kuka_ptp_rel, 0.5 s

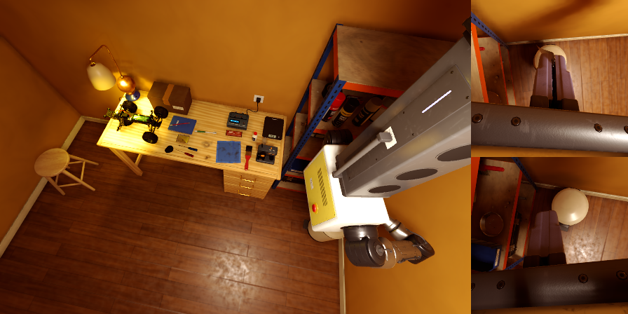R joints 65 2 -115 121 -164 104 116, 322 71 1097, 69 10 -71, 15 -99 0, 0. L joints 12 9 -5 126 24 -95 -6, 490 187 1176, 58 -31 -75, -42 -91 5, 2. Torso joints 753. Base. Camera -464 -269 2287, 3 44 -90, 100 0 3

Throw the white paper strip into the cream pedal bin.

R: PTP_REL {A1 0.09, A2 0.01, A3 0.25, A4 0.20, A5 0.16, A6 0.18, A7 -0.13}
R: GRIP(0.1)
L: PTP_REL {A1 0.25, A2 -0.06, A3 0.08, A4 0.13, A5 0.04, A6 -0.40, A7 0.04}
L: GRIP(3.9)
SET_torso({t1 -19.2})
